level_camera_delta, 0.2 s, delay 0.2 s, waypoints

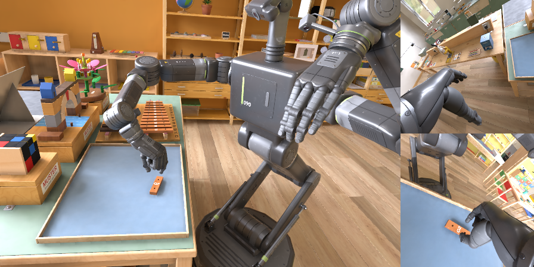R -122 512 743, 1 100 1, 99 -1 -14, 17, tips 15 25 124, 15 69 125, 7 44 74, -10 40 66, -21 39 60. L 207 184 445, 0 100 0, 76 0 65, 96, tips 15 12 123, 21 -106 124, 4 -106 125, -13 -107 122, -28 -104 102. Base. Camera 586, 3 44 90, 100 -7 0

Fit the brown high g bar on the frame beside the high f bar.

R507524492499498500501t500500501i501501500m500500500l500500500 L500499501500500500500 B500500500
